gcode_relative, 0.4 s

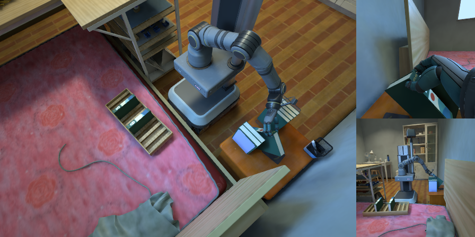R 82 550 296, 26 77 -58, 96 -14 24, 24, tips 14 21 104, 17 58 105, 2 57 105. Base. Camera 555 509 1135, -20 -35 -92, -77 64 -8

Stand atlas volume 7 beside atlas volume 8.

G91 G1 X-3.9 Y-45.8 Z-7.5 A0.1 B-0.5 C0.0 S9.0
M100 (thumb) -1.3 -0.9 0.0
